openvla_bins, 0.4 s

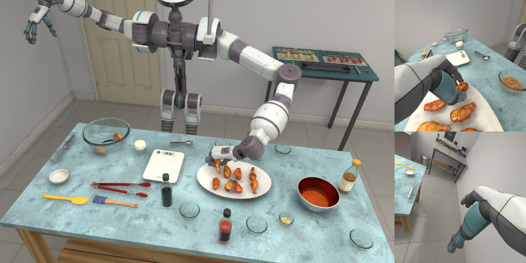R -878 -537 1664, -3 80 60, -54 49 -68, 119, tips 21 -14 152, 30 130 154, 6 130 155. L 101 152 1440, -10 54 84, 98 18 0, 25, tips 21 -34 153, 30 -82 155, 6 -78 154. Base. Camera 1060, 3 -79 -61

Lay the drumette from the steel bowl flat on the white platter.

128 128 128 128 128 128 255 128 128 128 128 128 128 128 128 128 127 135 134 128 128 128 23 128 128 128 128 128 128 128 128 128 128 128 128
